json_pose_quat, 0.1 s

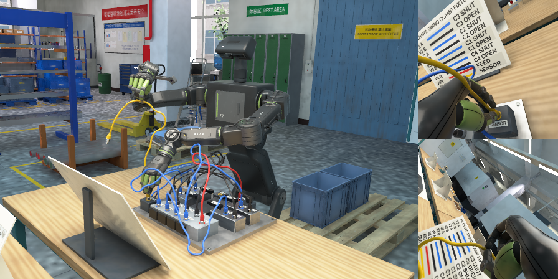R 635 -16 429, 57 23 -79, 56 60 57, 0, tips 18 36 107, 19 51 108, 7 45 63, -10 43 56, -22 42 51. L 612 1 92, 10 -8 -99, -98 -18 -9, 2, tips 16 -38 125, 24 -56 125, 6 -53 123, -10 -40 66, -22 -39 60. Base. Camera 1553 1011 612, -77 -60 -23, -62 79 3
{"right": {"position": [0.635, -0.016, 0.429], "rotation": [0.225, 0.384, 0.865, 0.231], "gripper": 0.000, "thumb": [0.018, 0.036, 0.107], "index": [0.019, 0.051, 0.108], "middle": [0.007, 0.045, 0.063], "ring": [-0.010, 0.043, 0.056], "little": [-0.022, 0.042, 0.051]}, "left": {"position": [0.612, 0.001, 0.092], "rotation": [0.003, -0.766, 0.639, -0.064], "gripper": 0.002, "thumb": [0.016, -0.038, 0.125], "index": [0.024, -0.056, 0.125], "middle": [0.006, -0.053, 0.123], "ring": [-0.010, -0.040, 0.066], "little": [-0.022, -0.039, 0.060]}, "base": [0.000, 0.000, 0.000]}

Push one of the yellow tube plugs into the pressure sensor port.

{"right": {"position": [0.636, -0.016, 0.429], "rotation": [0.225, 0.384, 0.865, 0.230], "thumb": [0.018, 0.043, 0.103], "index": [0.020, 0.044, 0.104], "little": [-0.021, 0.041, 0.051]}, "left": {"position": [0.609, 0.001, 0.081], "rotation": [-0.001, -0.767, 0.639, -0.059], "gripper": 0.006, "thumb": [0.015, -0.038, 0.124], "middle": [0.007, -0.061, 0.129], "ring": [-0.011, -0.040, 0.066], "little": [-0.021, -0.039, 0.060]}}
